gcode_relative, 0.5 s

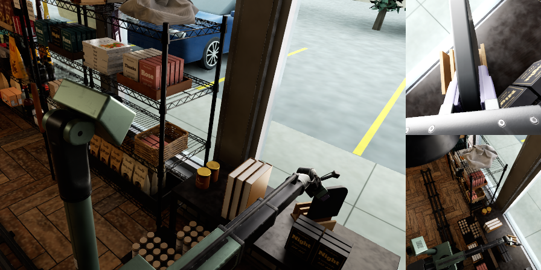R 925 -122 139, 58 -40 -71, -57 -82 0, 18. Base. Camera -257 -281 1007, 69 51 -51, 64 -77 10

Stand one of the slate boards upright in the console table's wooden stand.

G91 G1 X0.9 Y-4.7 Z0.2 A0.1 B0.1 C-0.3 S0.3
